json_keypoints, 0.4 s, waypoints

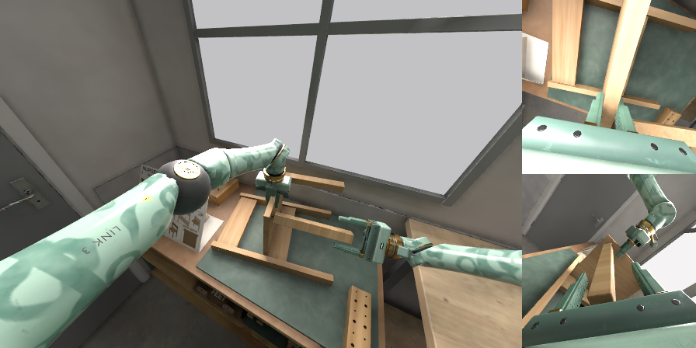R 462 -222 267, 26 96 -1, 49 -12 86, 78. L 572 -10 271, 2 0 -100, -23 -97 0, 20. Base. Head 3 36. Camera 119 5 736, 80 5 -59, 6 -100 0
{"right": {"points": [430.5, -338.2, 269.0, 437.6, -216.4, 224.8, 486.3, -228.3, 309.6]}, "left": {"points": [569.9, -10.3, 391.1, 567.8, -29.9, 271.1, 577.0, 8.9, 271.2]}, "base": [0.0, 0.0, 0.000], "head": [0.059, 0.635]}

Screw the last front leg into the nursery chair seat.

{"right": {"points": [437.8, -340.2, 245.8, 444.0, -216.0, 208.9, 489.0, -231.6, 295.1]}, "left": {"points": [570.1, -11.0, 390.3, 570.4, -20.6, 270.2, 575.0, -1.2, 270.4]}, "base": [0.0, 0.1, 0.001]}
